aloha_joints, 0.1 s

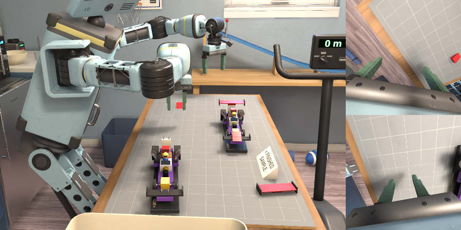R joints 114 40 -85 122 93 -94 -6, 400 -141 89, 0 0 -100, 100 -2 0, 46. L joints 125 35 -96 72 -82 94 -17, 604 261 142, 0 0 -100, -80 -60 0, 110. Torso joints 436. Base. Camera 334 -1452 528, 4 94 -34, 100 -4 -1
[2.176, 0.610, -1.669, 1.248, -1.423, 1.636, -0.299, 1.00, 1.984, 0.693, -1.490, 2.129, 1.621, -1.636, -0.108, 0.42, 0.436, 0.000, 0.000, 0.000]

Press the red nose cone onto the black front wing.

[2.172, 0.610, -1.670, 1.248, -1.423, 1.633, -0.299, 1.00, 1.971, 0.501, -1.507, 2.019, 1.595, -1.625, -0.037, 0.42, 0.437, 0.000, 0.000, 0.000]
